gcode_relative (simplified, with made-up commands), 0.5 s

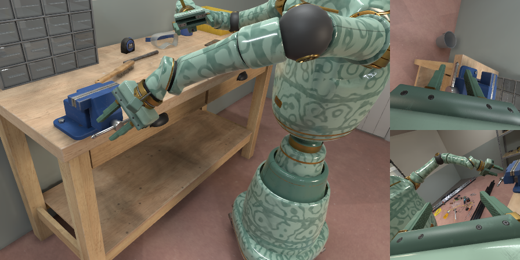R 446 -154 1111, -8 99 -7, 96 6 -26, 110. L 703 248 959, 72 -6 -69, 55 -55 63, 44. Camera 593 879 1359, -14 -83 -54, -99 12 7

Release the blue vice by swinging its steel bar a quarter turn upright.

T1 G91 G1 X0.1 Y-0.3 Z1.5
T2 G91 G1 X-0.2 Y0.2 Z2.1
